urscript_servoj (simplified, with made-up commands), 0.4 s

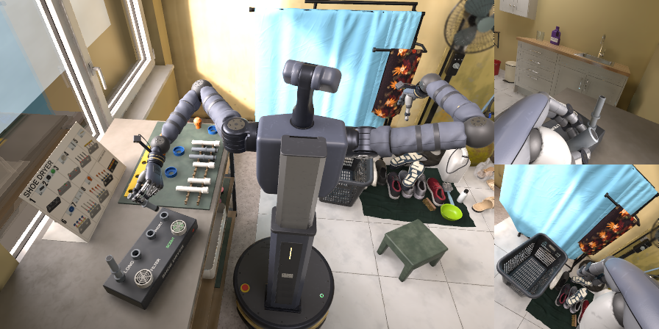R joints 36 117 -32 119 103 -50 16, 411 -460 263, 0 0 -100, 100 0 0, 96, tips 15 -12 123, 21 106 124, 4 106 125, -13 107 122, -28 104 102. L joints 92 30 104 131 27 17 -46, -140 565 211, -65 53 -55, 72 65 -22, 16, tips 15 -31 124, 24 -61 125, 6 -62 125, -10 -42 56, -22 -42 50. Torso joints 647. Base. Camera -861 76 1113, 71 9 -70, 11 -99 -1
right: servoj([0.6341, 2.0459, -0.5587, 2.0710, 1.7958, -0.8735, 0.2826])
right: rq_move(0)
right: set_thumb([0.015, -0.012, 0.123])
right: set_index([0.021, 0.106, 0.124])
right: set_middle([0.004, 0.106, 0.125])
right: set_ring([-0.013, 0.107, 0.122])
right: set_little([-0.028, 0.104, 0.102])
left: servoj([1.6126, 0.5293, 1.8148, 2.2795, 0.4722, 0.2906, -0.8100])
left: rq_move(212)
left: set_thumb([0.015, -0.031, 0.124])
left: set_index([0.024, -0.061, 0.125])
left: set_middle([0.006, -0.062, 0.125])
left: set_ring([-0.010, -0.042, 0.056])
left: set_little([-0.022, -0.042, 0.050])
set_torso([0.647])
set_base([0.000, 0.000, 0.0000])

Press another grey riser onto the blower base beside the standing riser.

right: servoj([0.6336, 2.0461, -0.5586, 2.0714, 1.7949, -0.8733, 0.2832])
left: servoj([1.3527, 0.6742, 1.9567, 2.2238, 0.5980, 0.2244, -0.5937])
left: rq_move(251)
left: set_thumb([0.017, -0.053, 0.116])
left: set_index([0.022, -0.049, 0.121])
left: set_middle([0.005, -0.050, 0.120])
left: set_ring([-0.010, -0.043, 0.056])
left: set_little([-0.021, -0.041, 0.051])
set_base([0.000, 0.000, 0.0002])
